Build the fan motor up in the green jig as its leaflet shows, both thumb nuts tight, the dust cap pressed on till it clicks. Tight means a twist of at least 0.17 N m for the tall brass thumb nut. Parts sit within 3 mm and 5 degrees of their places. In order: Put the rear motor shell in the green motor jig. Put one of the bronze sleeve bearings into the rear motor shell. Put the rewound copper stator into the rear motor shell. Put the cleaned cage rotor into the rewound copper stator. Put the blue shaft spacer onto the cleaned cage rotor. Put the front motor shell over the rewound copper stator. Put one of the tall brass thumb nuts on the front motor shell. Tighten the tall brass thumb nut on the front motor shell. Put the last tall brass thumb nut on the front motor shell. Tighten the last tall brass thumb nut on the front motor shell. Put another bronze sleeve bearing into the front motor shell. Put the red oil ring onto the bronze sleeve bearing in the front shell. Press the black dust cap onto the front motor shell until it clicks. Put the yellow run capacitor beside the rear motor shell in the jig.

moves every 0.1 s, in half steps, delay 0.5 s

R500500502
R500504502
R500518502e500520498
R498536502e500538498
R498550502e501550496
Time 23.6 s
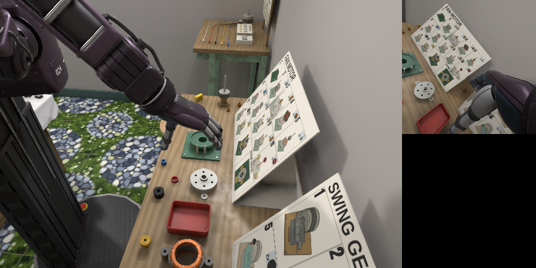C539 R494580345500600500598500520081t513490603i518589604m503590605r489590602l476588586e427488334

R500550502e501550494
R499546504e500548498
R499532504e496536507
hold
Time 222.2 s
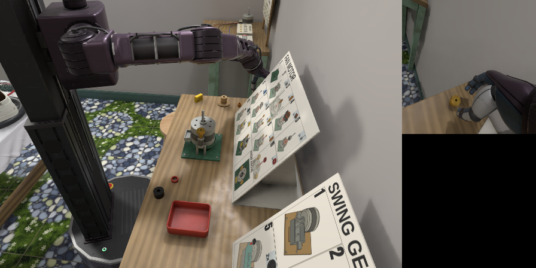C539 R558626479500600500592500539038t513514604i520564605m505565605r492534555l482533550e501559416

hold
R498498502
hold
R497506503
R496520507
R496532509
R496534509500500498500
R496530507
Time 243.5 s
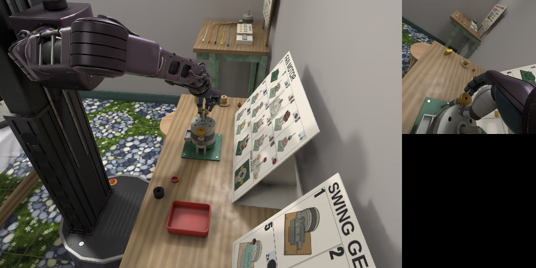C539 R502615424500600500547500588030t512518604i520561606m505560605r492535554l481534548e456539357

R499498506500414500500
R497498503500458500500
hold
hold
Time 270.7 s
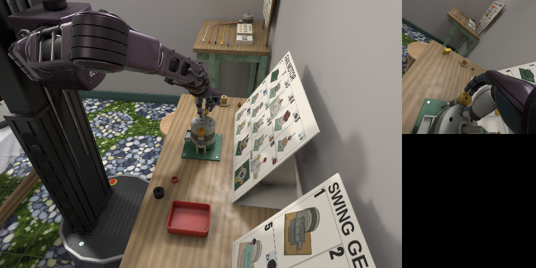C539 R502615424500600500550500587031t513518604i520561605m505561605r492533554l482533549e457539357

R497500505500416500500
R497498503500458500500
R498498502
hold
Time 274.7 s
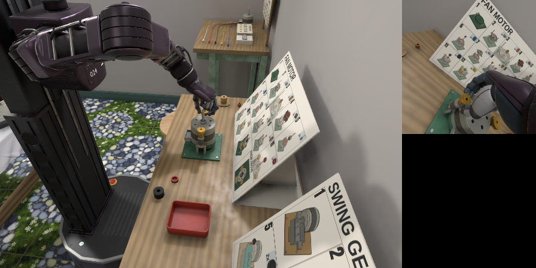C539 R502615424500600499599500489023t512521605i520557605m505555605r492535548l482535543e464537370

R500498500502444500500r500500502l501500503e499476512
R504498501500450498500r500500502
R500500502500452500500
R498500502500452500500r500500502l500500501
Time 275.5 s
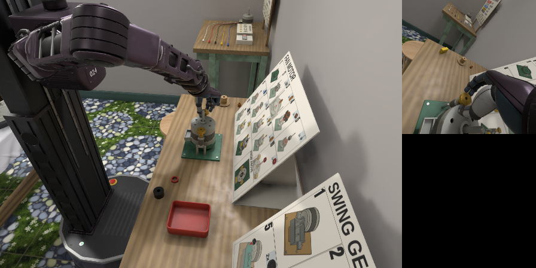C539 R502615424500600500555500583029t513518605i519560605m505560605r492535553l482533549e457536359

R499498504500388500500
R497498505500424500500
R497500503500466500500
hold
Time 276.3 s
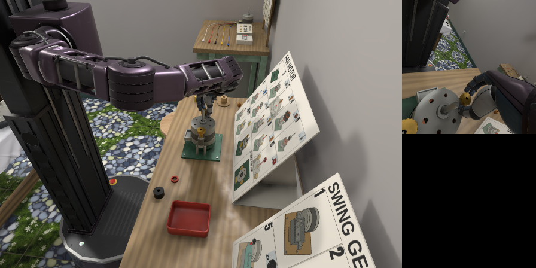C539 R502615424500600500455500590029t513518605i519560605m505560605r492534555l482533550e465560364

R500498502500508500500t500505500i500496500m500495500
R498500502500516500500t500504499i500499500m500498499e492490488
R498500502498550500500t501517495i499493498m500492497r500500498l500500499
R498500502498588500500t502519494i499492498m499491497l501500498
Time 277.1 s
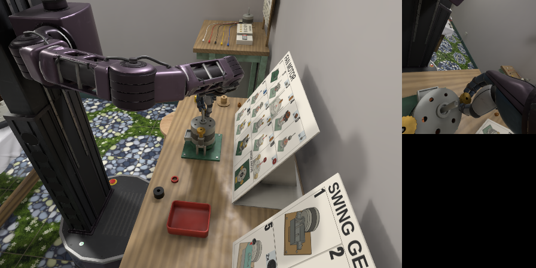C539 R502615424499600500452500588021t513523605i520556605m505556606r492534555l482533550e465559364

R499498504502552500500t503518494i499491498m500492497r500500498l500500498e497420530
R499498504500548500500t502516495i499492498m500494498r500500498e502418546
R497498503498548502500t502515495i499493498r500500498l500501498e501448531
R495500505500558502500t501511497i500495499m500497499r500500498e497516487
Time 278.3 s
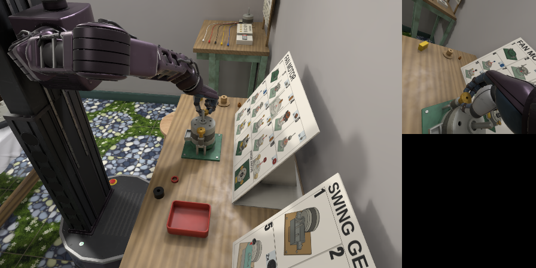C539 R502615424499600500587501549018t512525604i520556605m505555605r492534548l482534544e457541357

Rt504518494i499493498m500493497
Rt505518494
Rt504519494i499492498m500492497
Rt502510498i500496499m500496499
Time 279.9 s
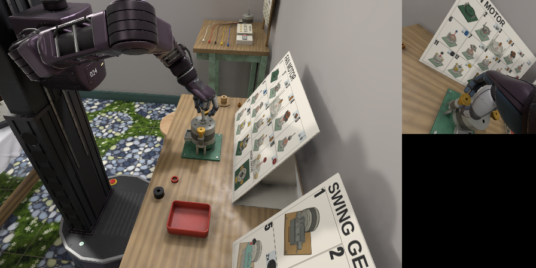C539 R502615424500600500593500464026t512520604i520558604m505558605r491536547l482535543e466536376

R500498502502410500500
R499498504502426500500r500500501l500500501
R499498504500432500500r500501501
R502498502500440498500e498482508
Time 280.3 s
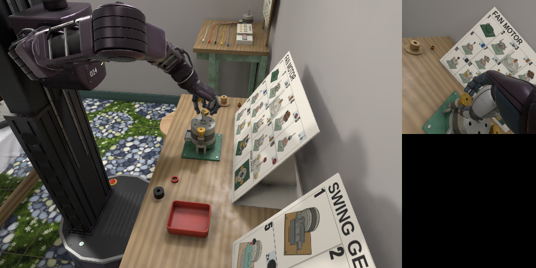C539 R502615424499600499599501512029t513518604i520560605m505560605r492535552l482534547e462536368

R504498501500448498500r500501501l501499501
R500500500502450500500
R498500500502450500500
R498500502500442500500
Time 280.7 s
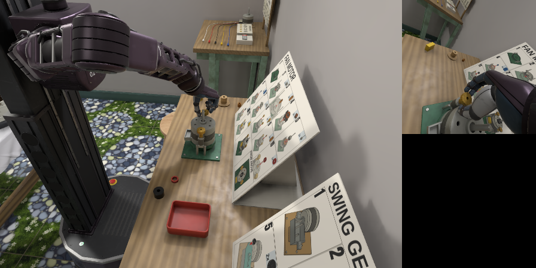C539 R501615424499600499574501568029t513518604i520560605m505560605r492533554l482534549e457537359

R497500503498420500500e516570502
R497500503500398500500
R499498504502386500500e540550550
R499498504502392500500
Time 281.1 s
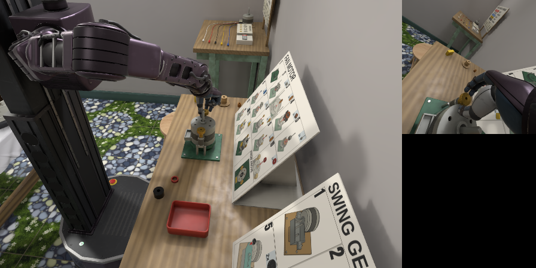C539 R502615424500600500544500590029t513518604i520560605m505560605r492534555l482533550e457540357

R499498504500432500500
R497500503498472500500
hold
hold
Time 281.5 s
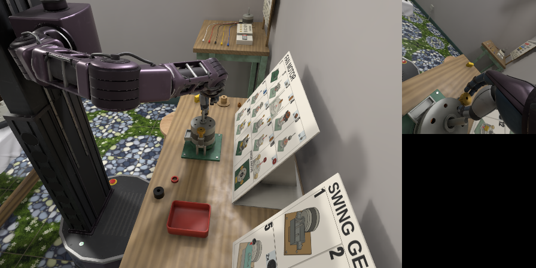C539 R502615424500600500487500599029t513518604i520560605m505560605r492534555l482533550e460555357

Rt500501500i500499500m500499500
R500500502500502500500t500505500i500495500m500496500
R500500502500504500500
R498500502500508500500t500504500i500496500m500496500
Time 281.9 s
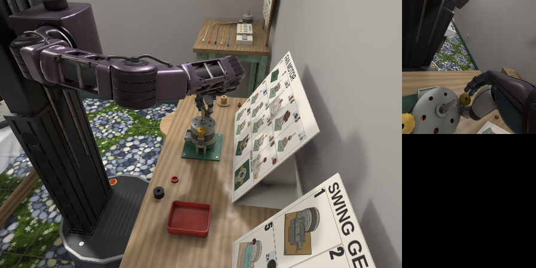C539 R502615424500600500449499586029t513518604i520560605m505560605r492534555l482533550e466559365

R498500502498516500500t500509498i500495499m500496499r500500499l500500499
R498500502498552500500t502523492i499489496m500490496r500500498l500500498e477482464
R500500502498588498500t504533484i498483493m500485493
R498498502500610498500t504528488i498486495m500488495r500500498l501500498e455450443
R498498502500610498500t505523491i497487496m499490496r500500498l501500498
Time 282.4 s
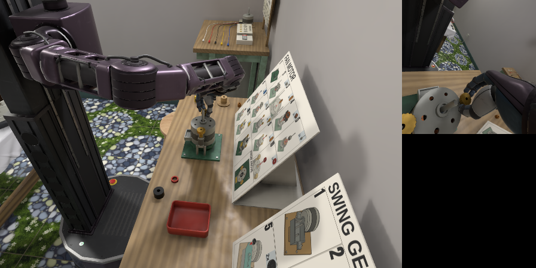C539 R502615424500600500450500587023t513522604i520556605m505557605r492534555l482533550e466559365

R497498503502588500500t505519493i497489497m499491497r500500498
R499498504502564498500t505514496i498492498m499494498r500500498l500500498
R499498504500552500500t504510497i499494498m500496499r500500498l500500498e497418532
R499498504500548500500t503507499i499496499m500498500r500500498e502414548
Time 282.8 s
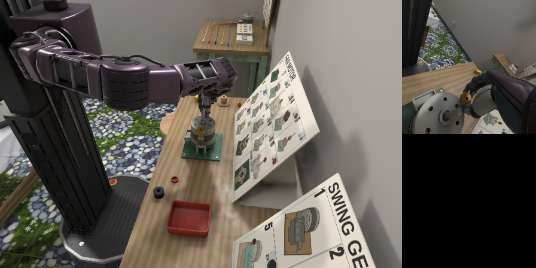C539 R502615424500600499472501596016t512525604i520554605m505554604r492534554l482533549e462556359

R497498503500548502500t502505499i499497499m501500500r500500498l500500498e500450529
R495500503500558502500t502504499r500501499l500501499e497518485
R497500503500572500500t502503499i500498500m500501500l500501500e500570461
R500498500500586498500m500499500r500501501l500501501
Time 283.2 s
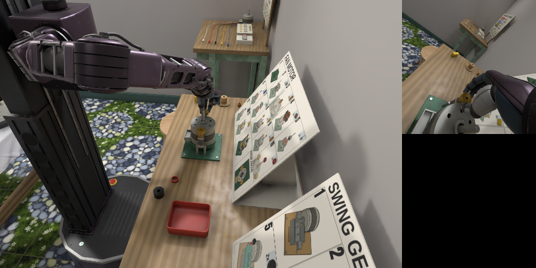C539 R502615424500600500542500591016t512525604i520554605m505553604r492534552l483533546e457543356

R502498500498598498500t504507499i499496499m500496499l500500501
R502498502498610498500t502511497i499493498m500494498r499501500e540514552
R501498504500616498500r500501498l500500499e546478588
R500498502500608498500e540450605
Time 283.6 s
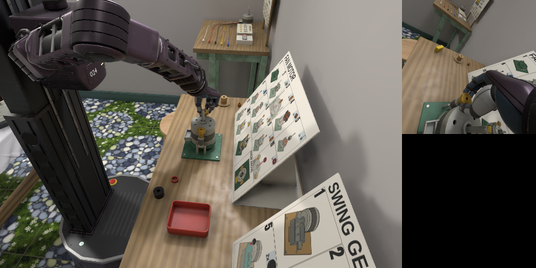C539 R502615424499600499570502571019t512524604i520555605m505555605r492534549l482533544e457534360

R500498502498568500500t502510498i499496499l500501498
R500498500498528500500t502509498r500501498
Rt502508498i499497499m500496498
Rt502506499i499498500m500497499r499500500
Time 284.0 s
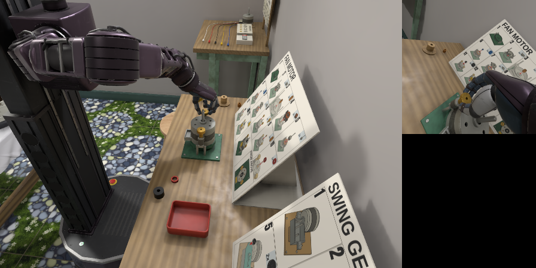C539 R502615424499600500599501513018t514524604i520554605m505555605r492535550l482534545e461544361

Rt501505499m500498499r500499502l500499501
Rt501504499i500498499
R498498502500496500500t500502500i500499500m500499500r500501500
R498498502500488500500t500499500i500501500m500501500r500500499l500501499e495492497
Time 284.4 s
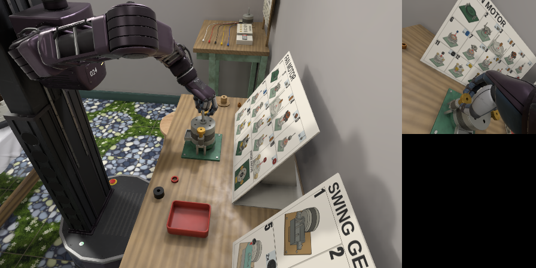C539 R502615424500600500593500464018t513524604i520553605m505555605r492535548l482535543e466538375

R500500502500454500500t500498500i500503500m500503500r500500499
R500500502500416500500t500496500i500505500m500505500r500500499
R498500500500390500500t500496500m500504500
R496498499500384500500e457522419
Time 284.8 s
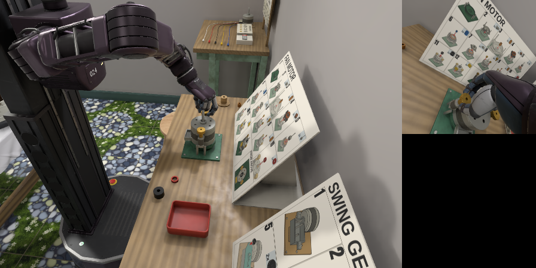C539 R502615424500600500593500464019t514523605i520554606m505555605r492535549l482534544e466538375

R498498502500400500500i500502500m500501500r500499503l501499503e466520439
R500498502502422500500t499500500l500499503
R499500504502434500500m500501500l501498505
R499500504500440500500r500499505l500500503
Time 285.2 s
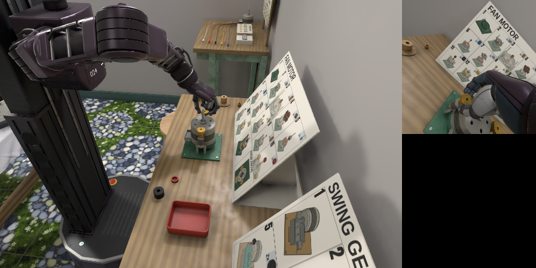C539 R502615424500600500600500493024t514520605i520557605m506558605r492536548l481535543e463537369

R502498500500446498500
R504498501500450498500l500500501
R502500500500452500500l501499502
R496500499500452500500r500500501
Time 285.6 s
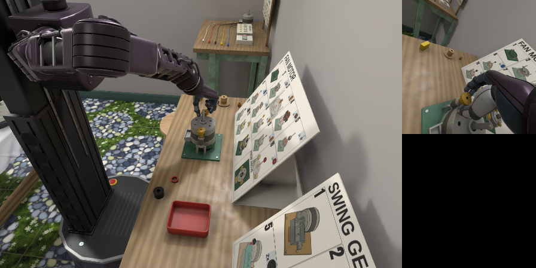C539 R502615424499600499579501562030t513518605i520560606m506560605r492535550l482534545e457539358

R498500502500448500500l500500501
R497500503500424500500l500500501
R497500503500400500500e531568525
R499500504502386500500
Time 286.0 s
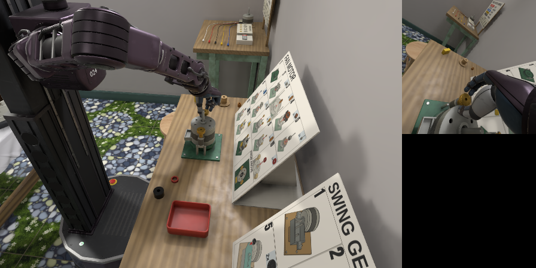C539 R502615424500600499551501586030t513518605i520561606m506561605r492534554l482534548e457536359

R499498504502390500500
R497498503500430500500
R497498503498470500500
R498500502
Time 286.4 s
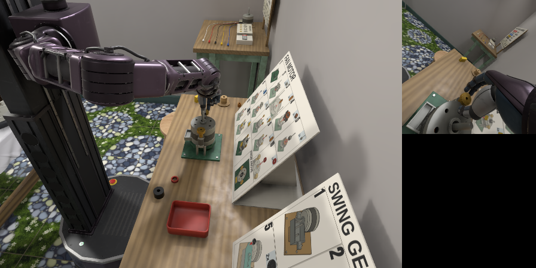C539 R502615424500600499509501600030t513518605i520561606m506561605r492534555l482533550e458551355

Re500492502
hold
hold
hold
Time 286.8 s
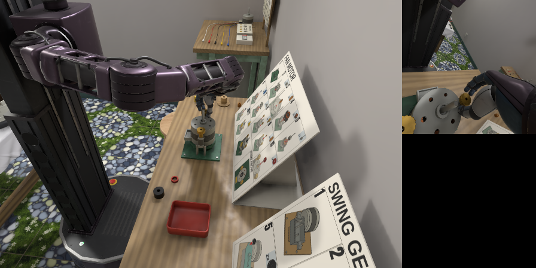C539 R502615424499600501450499587030t513518605i520561606m506561605r492534555l482533550e465560365

R500498502500502500500t500506500i500494500m500495500
R500498502500504500500
R498500502500508500500m500495500
R498500502500516500500t501509498i499496499m500497499l500500499
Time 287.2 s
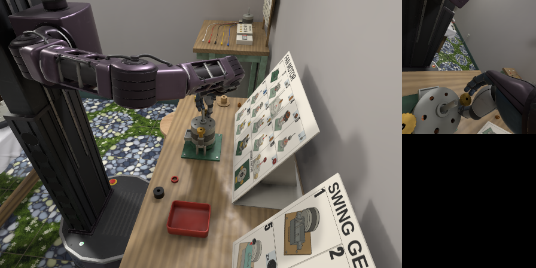C539 R502615424500600500449500586030t513518605i520561606m506561605r492534555l482533550e466559366

R498500502498550498500t501515496i499494498m499495498r500500497l500500498
R500500502498588498500t501513496m500496498l501500498e460470442
R498498502500608498500i499493498m500495498l501500498
R500498502500608500500t502512496m500494498r500500498l501500498e464428467
R499498504502590500500t502512497r500500498l500500498
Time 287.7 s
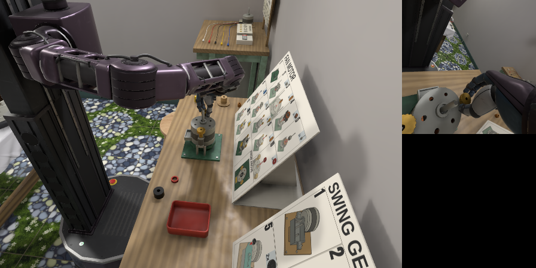C539 R502615424499600500451500587021t513522605i520555606m506556605r492534555l482533550e466559365

R499498504502566498500t502513497i499492498m499493498r500500498l500500498
R499498504502552500500r500500498l500500498
R500498502500548500500t502512497i499494499m500495499r500500498e501422543
R498500502500548502500t502509498i499496499m500497499r500500498l500500498e501450531
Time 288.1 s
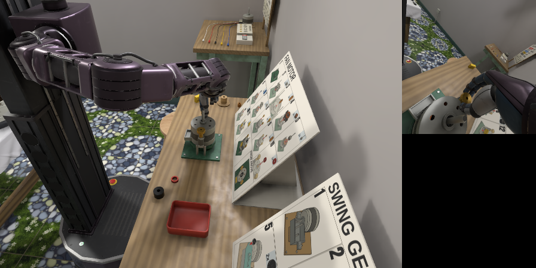C539 R502615424500600499490501600018t512525604i520555605m505555605r492534553l482533548e460554356

R497500503500558502500t502506498i499497499m500498499r499501498l500501499e499518487
R500500502500572500500t502504499i499498499m500498499r499501500e500568461
R502498498500586498500t502503499m500498499r500501501
R502498500498598498500r500501502l500500501
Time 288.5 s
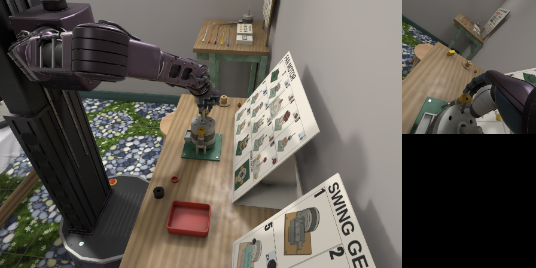C539 R502615424500600500550500587018t512524604i520554605m505555605r492534550l482533546e457539358

R502498502498610498500t500506499i499495499m500495499e539516547
R500498502500616498500t500511497i499493498m500494498r500501499e545480584
R500498502500606498500t500514496i499493498m500493497l500501499e539450603
R500498500498568500500t500512497m500494498r500501498
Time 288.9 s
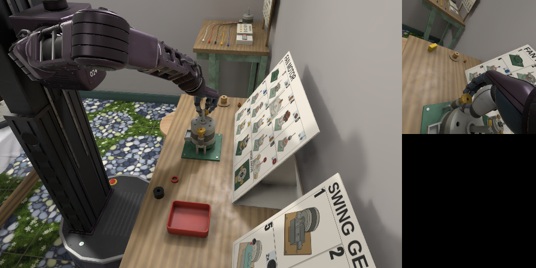C539 R501615424499600500579501561018t512524604i520554605m505556605r492534548l482534544e457538358

R498498500498528500500t500510498i499496499m500496499l500501498e507478532
Rt501508498i500497499m500497499r500500499
R498498500t501507498i500498499
Rt500505499i500498500m500498500l500500501
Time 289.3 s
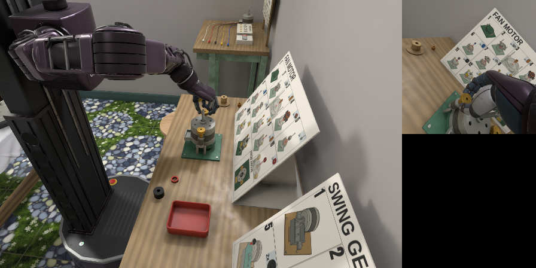C539 R502615424499600500600501493018t513524604i520554605m505555605r492535550l482534545e463542366

R498498500500496500500t500502500i499499500m500499500l500500501
R498498500500490500500t499500500i499500500m500500499l500500501
R500500500500462500500t500498500i500502500m500502500l500500499
R500500502500422500500t500496500i500504500m500504500l500500499e472498443
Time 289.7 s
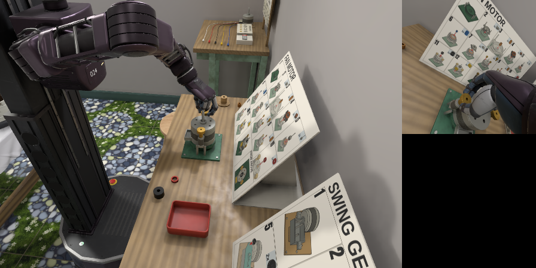C539 R502615424500600500593500463018t513524605i520554605m506555605r492536548l482535543e466537376

R498500502502394500500t500495500i500506500m500505501r500500501l500500501e460508420
R496498501502384500500t499496499m500503500r500499503l501498503e456524412
R496500499500396500500t499498500l501499503e464522433
R500498502500416500500r500497504l501498503
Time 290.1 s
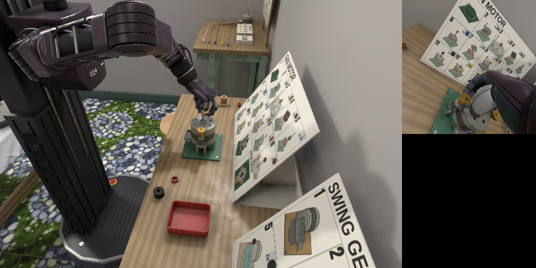C539 R502615424500600500594500466020t513523605i520554605m506556605r492536548l481535544e466537375

R499498504502432500500t500501500r500498503l501498503
R499500504502438500500r500499503
R502498502502444498500l500500502e499480512
R504498501500450498500
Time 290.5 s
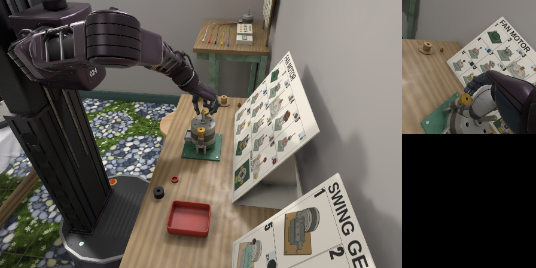C539 R502615424499600499596501528030t513518605i520560605m506560605r492535549l481534544e460538362

R502498502500452498500r500500501
R498500500500452500500r500500501l500501501
R498500502500450500500
R497500503500430500500r500501501
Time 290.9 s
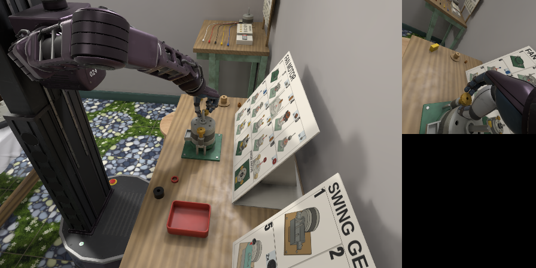C539 R501615424499600499569501572030t513518605i520561605m506560605r492533553l483532548e457534360

R497500503500406500500e528568521
R500500502502388500500
R499498504502386500500e547536566
R499498504500420500500
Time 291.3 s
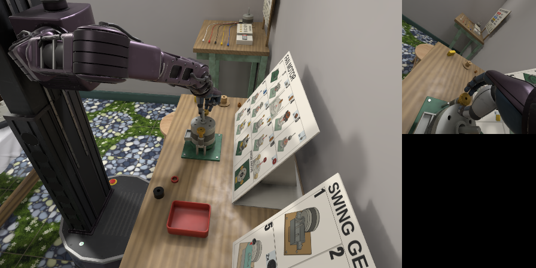C539 R502615424500600499541501591030t513518605i520561605m506560605r492533554l482532549e457543356

R497498503498462500500
hold
hold
R500500502
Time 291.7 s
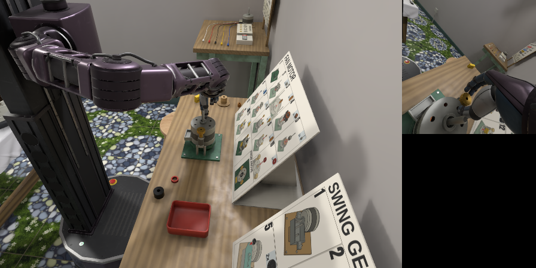C539 R502615424500600500482500598030t513518605i520561605m506560605r492534555l482533550e461557359

R499500504500502500500t500505500i500495500m500495500
R500500502500504500500
R498500502500506500500t500505500i500495500
R498500502500508500500t500508498i500496499m499496499
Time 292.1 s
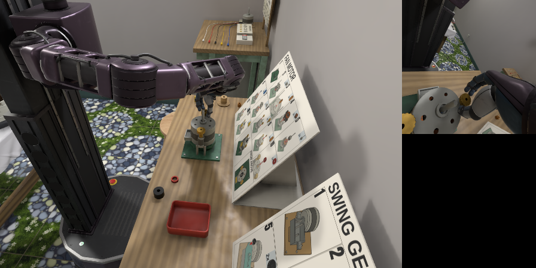C539 R502615424500600500449500586030t513518605i520561605m506560605r492534555l482533550e466559366

R500498502498524500500t502520493i499491497m499491496r500500498l500500498
R500500502498562500500t503529488i498487495m499487494
R500498502498596498500t503525490r500500497l501500498e456466439
R500498502500612498500t502523491i498489496m500488495l501500498
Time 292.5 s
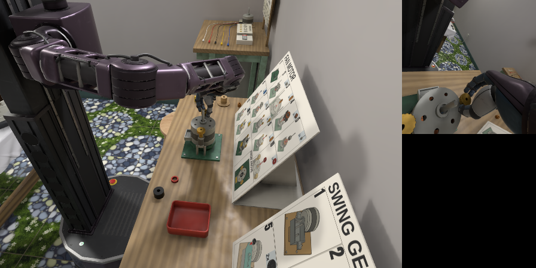C539 R502615424500600500450500586023t513521605i520557605m506557605r492534555l482533550e466559365

R500498502500604498500t501520493i499490497m500490496r500500498e465422472
R500498502502582498500t501518494i499492498m500491497r500500498l500500498
R499498504502560500500t500515496i499494499m499493498r500500498l500500498
R502498502500550500500t500511497i499496499m499495498r500500498
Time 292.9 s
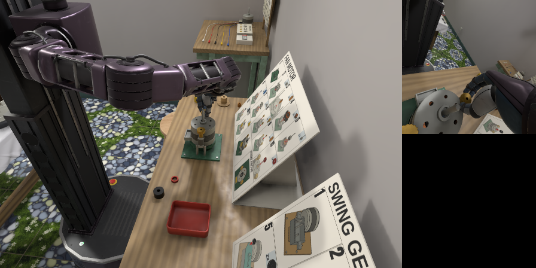C539 R502615424499600499468501595017t513525604i520554605m505554604r492534554l482533549e463558361

R500498502500546500500t501508498i499498499m499496499r500500498l500500498e502424546
R498500502500548502500t501505498i500499499m500497499e500466520
R497500503500560502500t500504499i500499500m500498499r499501499l500501499e499534477
R500500502500574500500i500498500m500496499e501572459
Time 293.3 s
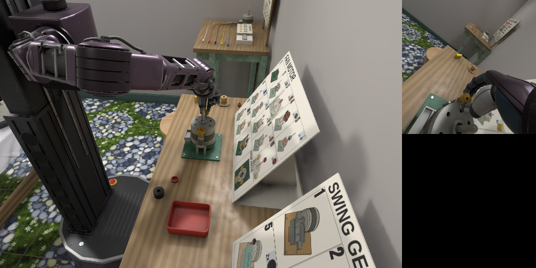C539 R502615424500600499536501593017t513525604i520554605m506555605r492534551l483533547e457545355

R502498498500588498500t502510498i499496499m500493498r499502500
R502498500498602498500t503516495i499492498m500490496
R502498502498612498500t501514496i499492498r500501499e541508556
R500500502500616498500t500512496i499494498m499492497l500501499e545470592
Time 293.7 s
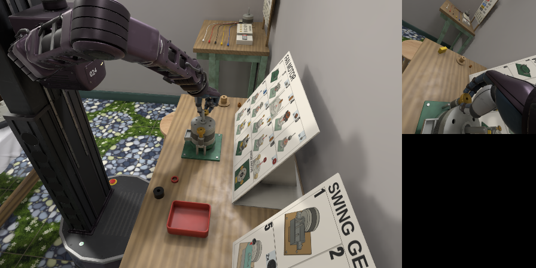C539 R502615424499600499564501577018t512524604i520554605m505555605r492534549l482533544e457532362

R500498500500600498500t500510497i499496499m499495498e536446604
R500498500498560500500t500508498i499497499m500496499r500501499
Rt500508498i499498499
R498498500t500508498
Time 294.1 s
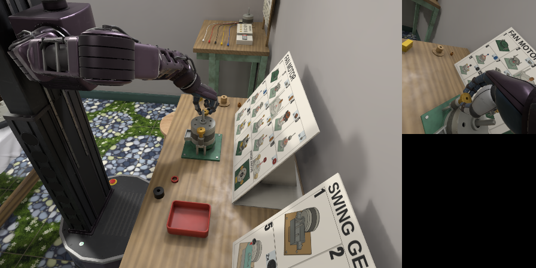C539 R502615424499600500596501528017t513525604i520554605m506555605r491535549l482534544e459544359

Rt500507498
hold
R498498500500494500500t500503499i500499500m500498499
R498498500500486500500t500499500i500501500m500501500
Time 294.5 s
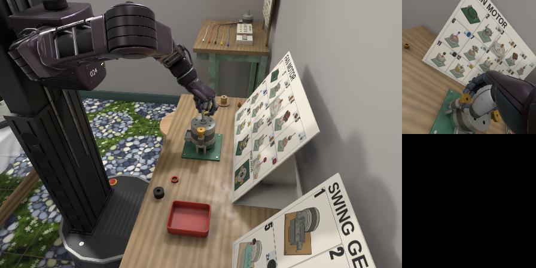C539 R502615425500600500594500465018t513524604i520553605m505555605r491536548l482535543e466537375

R498498500500454500500t500497500i500503500m500503500
R498500502500416500500t499496500i500505500m500505500e468496440
R498500502500392500500i500503500e459510417
R498498502500384500500t500498500i500502500e457524417
